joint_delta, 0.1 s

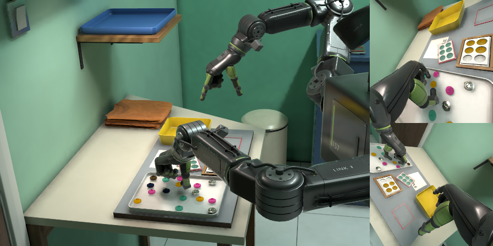R joints 44 132 -31 130 116 -50 16, 304 -399 173, 0 0 -100, 100 0 0, 72, tips 15 -12 123, 15 105 124, 6 43 74, -10 40 66, -21 39 60. L joints 88 3 -87 75 86 -53 3, 493 -166 27, 1 -4 -100, -35 93 -4, 18, tips 17 -24 107, 17 -70 107, 7 -43 74, -10 -40 66, -22 -40 59. Torso joints 218. Base. Camera 685 1013 752, -17 -89 -42, -98 21 -5

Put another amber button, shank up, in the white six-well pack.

R500500500500500500500499t500500500i500500501m500500500r500499500l500501500 L497500497501494503502499t500500500i500500500m500500500r500500500l501501501 B500500500
